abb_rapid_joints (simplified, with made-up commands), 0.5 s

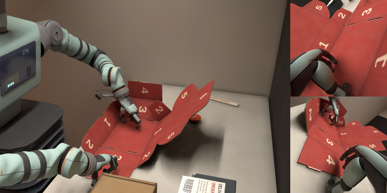R joints 61 67 -78 114 73 -19 5, 445 -115 810, 12 24 -96, 41 87 26, 36, tips 13 6 94, 13 73 95, 5 37 62. L joints 23 57 -34 130 54 -79 61, 413 194 805, 1 0 -100, -92 39 -1, 37, tips 12 -6 94, 13 -74 95, 5 -37 62. Torso joints 213. Base. Camera 783 -838 1467, -26 86 -44, 96 29 0
T_ROB_R: MoveAbsJ [61.0,67.2,-78.1,114.5,72.7,-18.8,4.8], v10, fine, tool0;
T_ROB_R: g_MoveTo 36.0;
T_ROB_R: Set_thumb [12.6,6.1,94.1];
T_ROB_R: Set_index [12.8,72.9,95.3];
T_ROB_R: Set_middle [5.0,36.5,62.2];
T_ROB_L: MoveAbsJ [23.3,57.2,-34.1,130.2,54.3,-79.3,61.0], v10, fine, tool0;
T_ROB_L: g_MoveTo 36.9;
T_ROB_L: Set_thumb [12.2,-5.8,94.3];
T_ROB_L: Set_index [12.6,-74.1,95.4];
T_ROB_L: Set_middle [5.4,-36.6,62.0];
Set_torso [213.1];
Set_base [0.0,0.0,0.0];

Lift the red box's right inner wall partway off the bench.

T_ROB_R: MoveAbsJ [57.7,64.1,-75.0,113.6,67.4,-17.4,7.4], v40, fine, tool0;
T_ROB_R: g_MoveTo 37.1;
T_ROB_R: Set_thumb [12.6,5.1,95.1];
T_ROB_R: Set_index [12.8,72.3,95.1];
T_ROB_R: Set_middle [5.0,36.5,61.5];
T_ROB_L: MoveAbsJ [21.7,56.6,-34.3,128.9,51.6,-76.1,59.2], v20, fine, tool0;
T_ROB_L: g_MoveTo 36.7;
T_ROB_L: Set_thumb [13.4,-6.3,98.1];
T_ROB_L: Set_index [12.6,-75.1,95.4];
T_ROB_L: Set_middle [4.9,-36.6,62.2];
Set_torso [212.0];
